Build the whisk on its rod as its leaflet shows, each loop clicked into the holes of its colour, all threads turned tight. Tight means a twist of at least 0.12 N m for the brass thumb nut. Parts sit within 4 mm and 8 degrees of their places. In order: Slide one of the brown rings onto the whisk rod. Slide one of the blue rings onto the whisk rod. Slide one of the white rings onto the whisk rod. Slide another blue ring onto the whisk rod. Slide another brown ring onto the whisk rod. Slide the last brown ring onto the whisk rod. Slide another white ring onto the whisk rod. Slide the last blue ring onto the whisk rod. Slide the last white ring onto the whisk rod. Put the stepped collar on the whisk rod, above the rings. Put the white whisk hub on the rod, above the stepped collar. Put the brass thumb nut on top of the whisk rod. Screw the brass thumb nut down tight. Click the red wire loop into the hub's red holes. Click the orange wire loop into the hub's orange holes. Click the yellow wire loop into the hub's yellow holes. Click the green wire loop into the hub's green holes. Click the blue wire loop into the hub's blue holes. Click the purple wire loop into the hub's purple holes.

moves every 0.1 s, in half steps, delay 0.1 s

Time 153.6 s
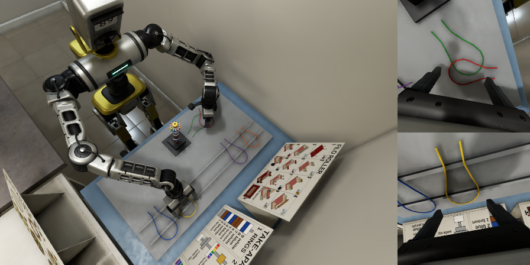C564 R501732274536586464571500571098e413666308 L522733388500600500492500600098e519701457

hold
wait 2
R502500502e494522499
Re492542498
Re492546500
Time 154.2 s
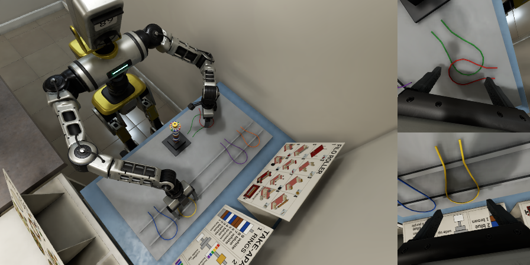C564 R501732275536586464571500571098e412670308 L522733388500600500492500600098e519701457

Re495544503
Re497542506
R500500500e500542508
Re502542511
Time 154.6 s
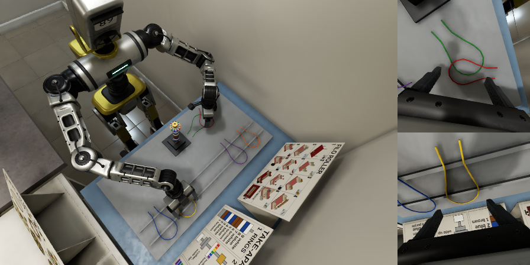C564 R501732275536586464571500571098e411680309 L522733388500600500492500600098e519700457

Re504540513
Re505540515
Re507540518
Re510538520
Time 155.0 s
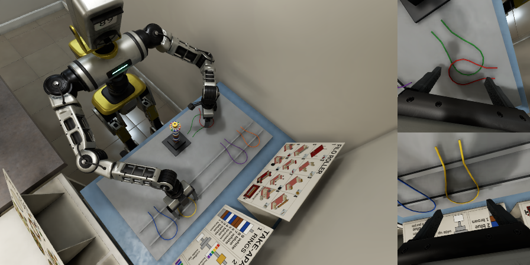C564 R501732275536586465571500571098e412689313 L522734388500600500492500600098e519701457

Re512536523
Re513534525
Re515532527
Re519530528
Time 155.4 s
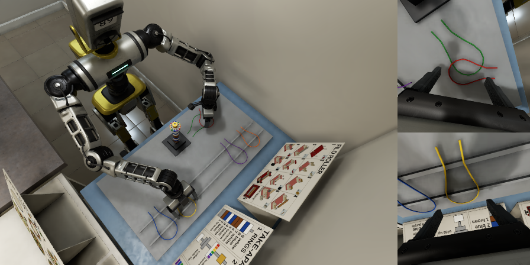C564 R501732275536586465570500571098e415696318 L522733388500600500492500600098e519700457

R500500500e521528530
Re522524533
Re522520533
Re524518533
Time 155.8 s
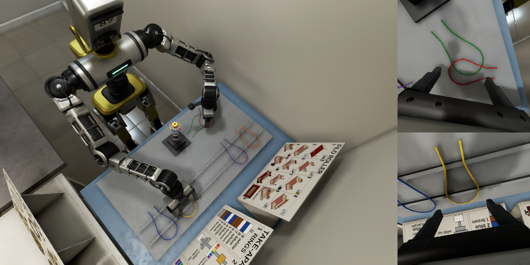C564 R501732274536586465570500571098e419702325 L522733388500600500492500600098e519700457

R500502500500502502500
hold
R500498498500500500500
hold
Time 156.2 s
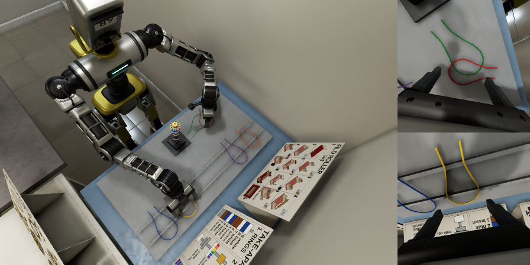C564 R501732274535587464571500570098e421703328 L522733388500600500492500600098e519701457

R500500500
L500500500500502500500
L500500500500512500500e507488505
L502500502500526500500e514474511
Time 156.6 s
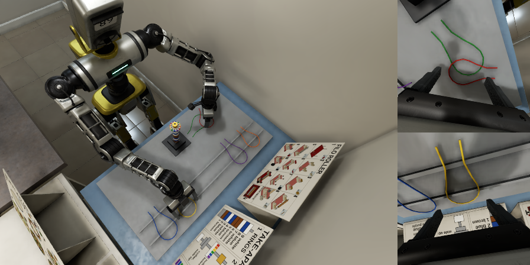C564 R501732274535587465571500571098e421703328 L522733388500600500494500600098e520699457

L503500505500542500500e518464514
L503500505500552500500
L503500505500556500500
L503500505500558500500
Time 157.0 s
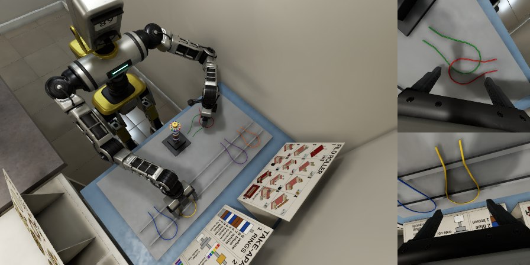C564 R501732274535587465571500571098e421703328 L522733389500600500527500596098e522694460

L503500505500560500500
L503500505500560500500
L503502505500558500500e505486507
L503502505500558500500
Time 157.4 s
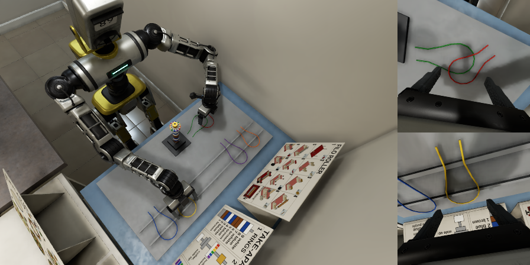C564 R501732274535587465571500571098e421703328 L523734390500600500567500574098e523692461

L505500505500558500500
L503500505500554500500
L504500503500544500500
L502500502500530500500
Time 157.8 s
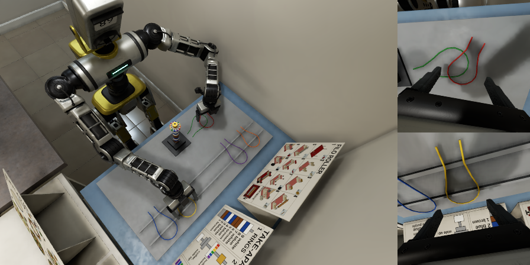C564 R501732274535587465571500571098e421703328 L524734391500600500592500540098e524690463

L502500502500516500500
L500500500
hold
hold
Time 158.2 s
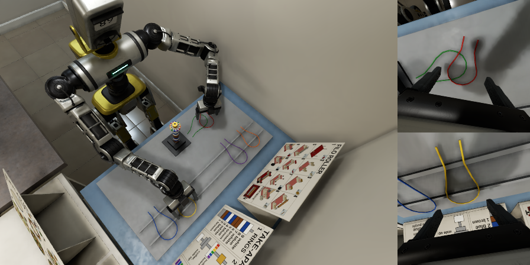C564 R501732274535587465571500571098e421703328 L524734391500600500595500530098e524690463

L502516492
L505532483
L505536483
L505532487
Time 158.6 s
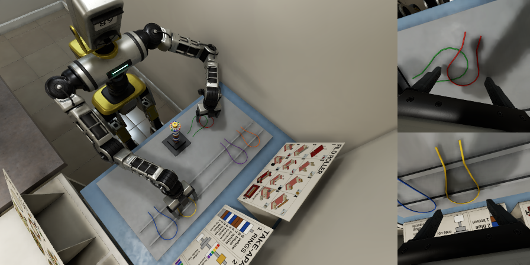C564 R501732274535587465571500571098e421703328 L525739389500600500595500530098e523692460

L499526494
L500518498
L500508500
hold
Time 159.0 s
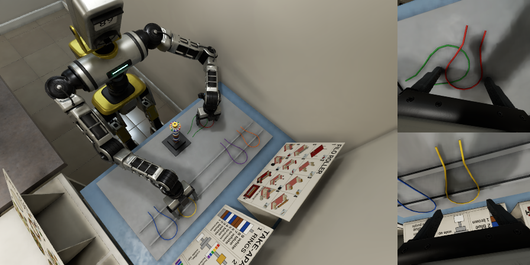C564 R501732274535587465571500571098e421703328 L525743388500600500595500530098e522694460

L500500500500500500460
L500500500500500500460
L500500500500500500460
L500500500500500500490
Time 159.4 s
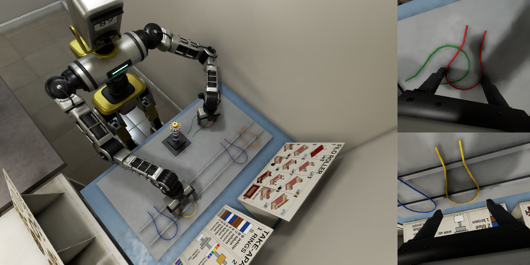C564 R501732274535587465571500571098e421703328 L525743388500600500595500530082e522694460

L500500500500500500490
L500500500500500500490
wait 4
L497476504
L495446503498502500500
L497418495494506499500
L501400484490510500500
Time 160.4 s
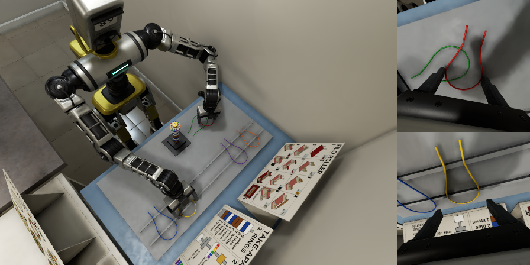C564 R501732274535587465571500571098e421703328 L524735388500600499596500529082e524690460

L506392469484514499500
L510392457480518498500
L512394451478520498500e515452474
L512394451478520498500e515442476
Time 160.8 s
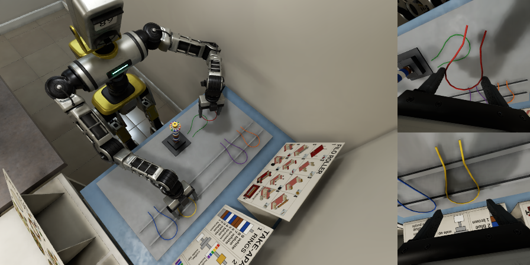C564 R501732274535587465571500571098e421703328 L526711380500599485599502517082e527681455

L512392451476522499500e511448476
L510392451474522499500
L503396454467522500500
L494402456461524503500
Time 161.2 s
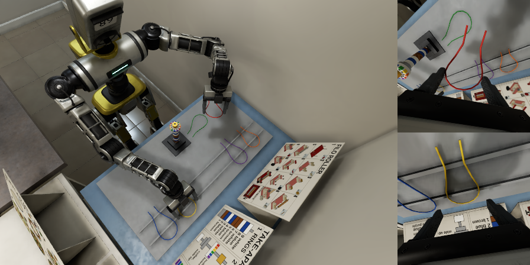C564 R501732274535587465571500571098e421703328 L528687370497594467600503500082e528672449

L484418466456524506500
L472436474451522509500
L465456483451522513500
L461470492453520513500e491552537
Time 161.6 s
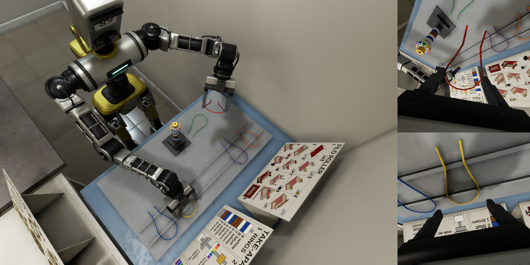C564 R501732274535587465571500571098e421703328 L523670363484577438598504480082e528675453

L455482499452518515500
L452490505452518517500
L449492508452518517500
L449494510452516517500
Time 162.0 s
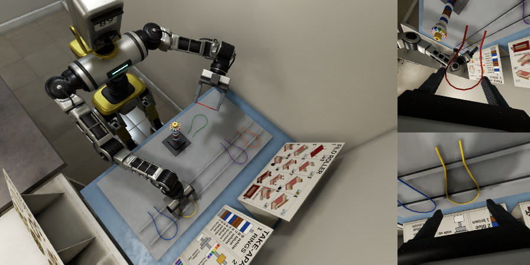C564 R501732274535587465571500571098e421703328 L513667363466547418593506465082e524689463

L447496510452516517500
L446496508454516517500
L442498495461514513500
L436500481471510511500
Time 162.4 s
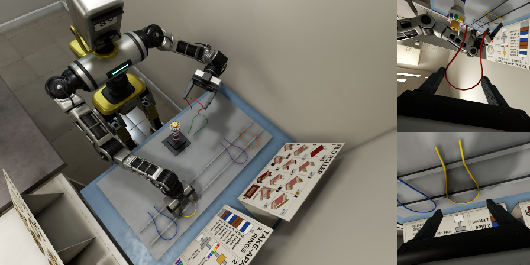C564 R501732274535587465571500571098e421703328 L501665365452511413588502452082e514706468

L439504470482506507500
L444506465
L454504466
L463502472
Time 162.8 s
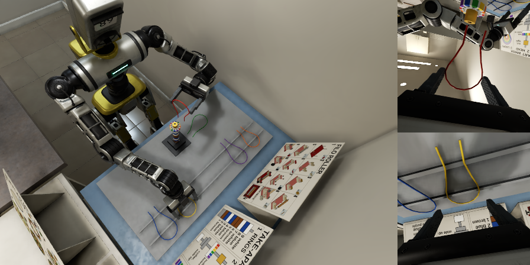C564 R501732274535587465571500571098e421703328 L488666358449500414586500449082e511711461

L481502484500500500500
L495502495
hold
hold
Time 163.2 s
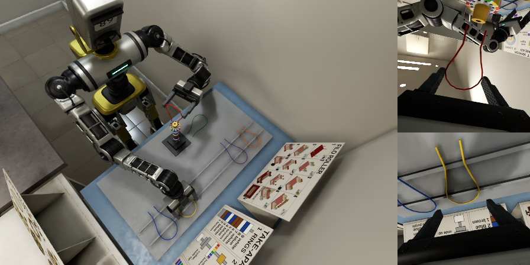C564 R501732274535587465571500571098e421703328 L484666355449500414586500449082e511711459

L500514500
L500528500502502500500
L500530500
L500524500
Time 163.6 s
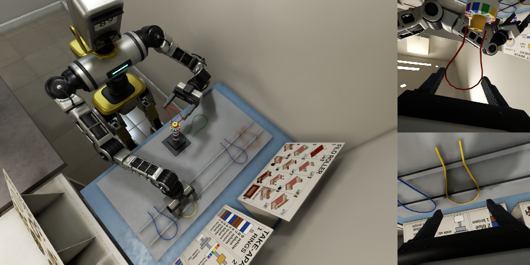C564 R501732274535587465571500571098e421703328 L484671355448500415585500448082e509713461

L500512500
hold
hold
L500502500
L500506500
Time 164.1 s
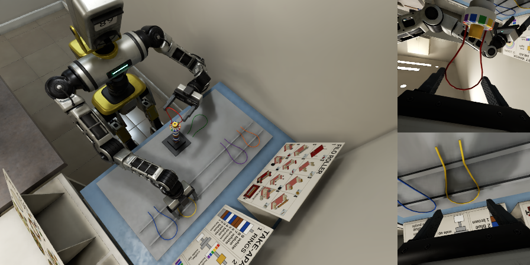C564 R501732274535587465571500571098e421703328 L484673355448500414586500448082e509714461

L500508500
L500510500498500500500
L500510500
L500510500
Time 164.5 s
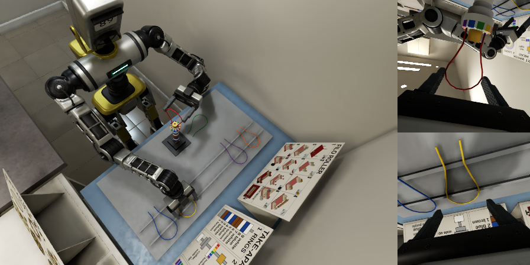C564 R501732274535587465571500571098e421703328 L484675355448500414586500448082e507715462

L500510500
L500510500
L500512500
L500516498
